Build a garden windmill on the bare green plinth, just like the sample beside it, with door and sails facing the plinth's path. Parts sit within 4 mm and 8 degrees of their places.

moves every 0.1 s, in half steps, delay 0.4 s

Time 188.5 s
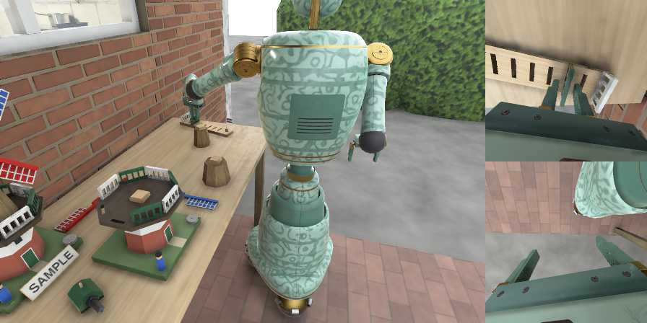C531 R645671538500600500400500504110e616611471 L429656633499600500416499554028e446590564

hold
hold
L500484500
L500466500
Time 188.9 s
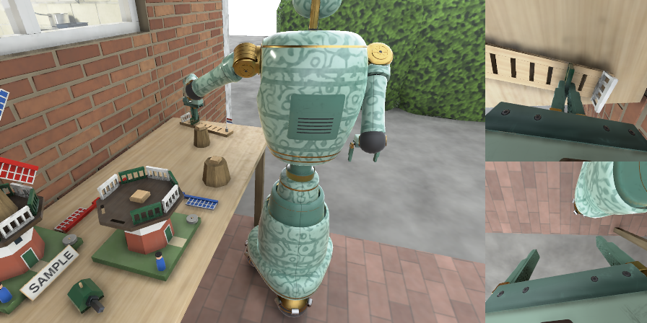C531 R645671538500600500400500504110e616611471 L429656633499600500416499554007e446590564

L495444496
L491426495
L487412496
L483402494
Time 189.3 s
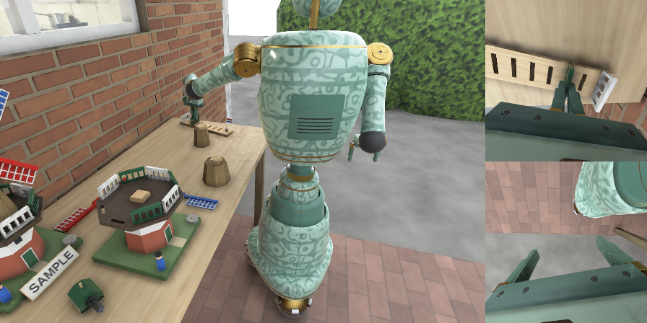C531 R645671538500600500400500504110e616611471 L429654633499600500416499554007e446590564

L484400492
L484400492
L483402494
L483400494
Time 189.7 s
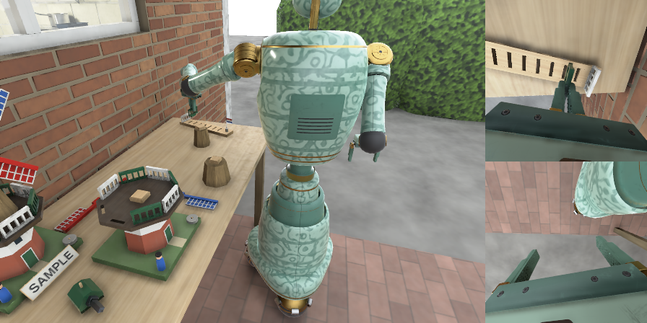C531 R645671538500600500400500504110e616611471 L427640633499600501416499554007e441584562

L483400494
L481400494500498500500
L483404494
L483410494
